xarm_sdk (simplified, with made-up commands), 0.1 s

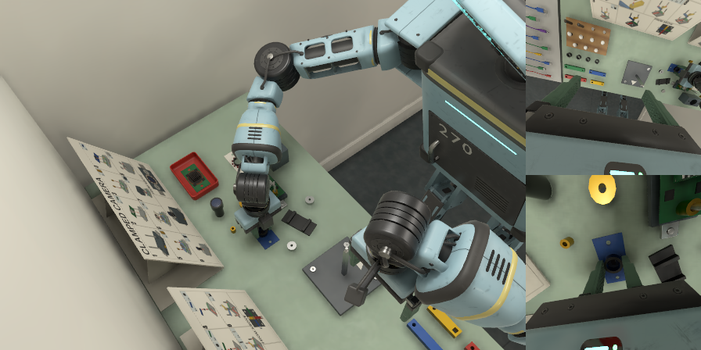R 491 -277 18, 0 0 -100, -100 0 0, 31. L 485 116 405, 0 0 -100, 0 -100 0, 110. Base. Camera 761 294 1208, -26 -50 -83, -81 58 -9
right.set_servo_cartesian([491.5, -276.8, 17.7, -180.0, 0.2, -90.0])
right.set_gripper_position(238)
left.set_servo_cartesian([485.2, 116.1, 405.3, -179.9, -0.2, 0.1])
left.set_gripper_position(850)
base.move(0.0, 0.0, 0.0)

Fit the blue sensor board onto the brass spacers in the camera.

right.set_servo_cartesian([491.5, -276.8, 23.7, -180.0, 0.2, -90.0])
right.set_gripper_position(145)
base.move(-0.1, 0.0, 0.0)
